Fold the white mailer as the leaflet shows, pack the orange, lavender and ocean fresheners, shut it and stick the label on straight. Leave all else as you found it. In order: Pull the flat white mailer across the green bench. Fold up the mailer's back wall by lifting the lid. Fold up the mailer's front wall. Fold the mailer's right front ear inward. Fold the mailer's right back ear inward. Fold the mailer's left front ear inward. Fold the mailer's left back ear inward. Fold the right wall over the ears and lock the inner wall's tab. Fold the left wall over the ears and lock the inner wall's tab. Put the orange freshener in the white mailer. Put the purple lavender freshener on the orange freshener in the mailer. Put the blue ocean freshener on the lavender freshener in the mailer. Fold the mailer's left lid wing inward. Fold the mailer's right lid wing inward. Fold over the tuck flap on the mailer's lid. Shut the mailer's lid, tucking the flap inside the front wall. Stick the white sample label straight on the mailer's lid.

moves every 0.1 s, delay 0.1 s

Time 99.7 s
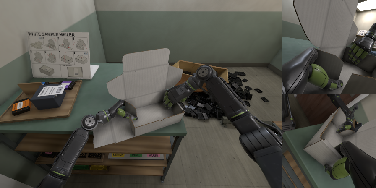C542 R537618358492597523406501466004t516540621i521559623m504560623r488562622l473564609e586589292 L489619353590543507487540409076t528496625i521403626m504405625r488409622l473409608e418624259 E501542

Rt502523490i500487496m500494499r500497500l500497500
Ri499487495l500498500
Rt502525489i499486495m500493498r500495498l500498500
hold
R498501499
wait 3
R499501495500502500500
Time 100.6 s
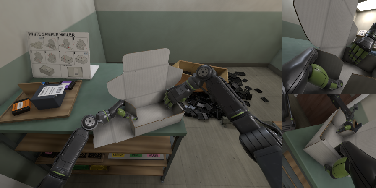C542 R537618358492597523406501466004t516540622i521558624m504559624r487559622l473559609e586589292 L489619354590543507487541409076t528496625i521403626m504405625r488409622l473409608e418624259 E501542

R500501490500504500500m501493497
R501501486500507501500
R502501483500508501500
R502502482499509500500
R501502483499509500500
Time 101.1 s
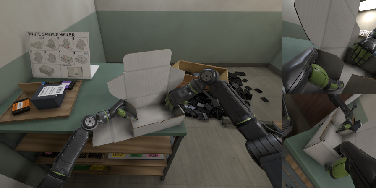C542 R538618354495597525403501475004t515539622i521558624m505558624r487559622l473559609e591592287 L489619353590543506487540409079t529498625i521403626m504405625r488409622l473409608e418624259 E501542

R500502483499509501500t503525488i499488495m500492496
R500502483499508501500l500498499
R500502486499506500500
R499501489500505500500
hold
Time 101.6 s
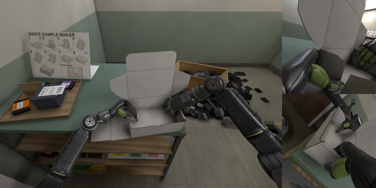C542 R540618347499597525401501490004t515539622i520557624m504558624r487559622l472559609e597595280 L489619353590544506487540409082t530501624i521403626m504405625r488409622l473409608e418624259 E501542

R498501496499501501500
hold
hold
R498502500507499501500t503519492i500491497m500494497r501496499l500499500
R497502502515499503500t501507498i500497499m500498499r500499500
